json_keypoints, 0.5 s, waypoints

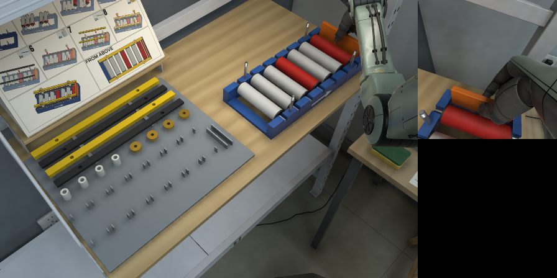R 727 -135 83, 27 20 -94, 51 -86 -3, 2, tips 20 41 149, 22 70 150, 8 54 76, -14 52 67. Base. Camera -195 378 855, 60 -7 -80, -12 -99 -1
{"arm": {"points": [694.0, -159.3, 195.9, 721.3, -125.6, 83.5, 732.5, -144.4, 82.7], "thumb": [19.6, 40.8, 148.6], "index": [21.8, 70.0, 150.2], "middle": [8.4, 53.6, 75.8], "ring": [-13.5, 51.8, 67.4]}, "base": [0.0, 0.0, 0.000]}

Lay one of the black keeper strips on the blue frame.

{"arm": {"points": [693.3, -158.7, 213.0, 718.4, -121.3, 100.6, 735.4, -149.0, 99.9], "thumb": [19.6, 34.2, 148.7], "index": [20.8, 77.4, 150.2], "middle": [8.4, 53.6, 80.8], "ring": [-13.6, 50.8, 73.4]}, "base": [0.4, 0.0, 0.000]}
